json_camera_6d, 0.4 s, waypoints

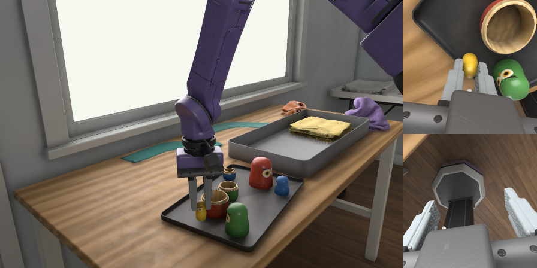R 562 -129 788, 2 95 30, 94 -12 32, 94. L -1 151 694, 3 95 30, 100 -5 8, 20. Base. Camera 418, -2 -95 -30
{"right": {"position": [0.562, -0.129, 0.788], "rotation": [-0.341, -0.275, 0.899, 0.940, -0.124, 0.318], "gripper": 0.094}, "left": {"position": [-0.001, 0.151, 0.694], "rotation": [-0.092, -0.300, 0.950, 0.995, -0.052, 0.080], "gripper": 0.020}, "base": [0.000, 0.000, 0.000]}

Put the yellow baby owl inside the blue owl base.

{"right": {"position": [0.563, -0.129, 0.788], "rotation": [-0.341, -0.276, 0.899, 0.940, -0.123, 0.318], "gripper": 0.094}, "left": {"position": [0.011, 0.093, 0.718], "rotation": [-0.114, -0.299, 0.947, 0.993, -0.058, 0.101], "gripper": 0.000}, "base": [0.000, 0.000, 0.000]}
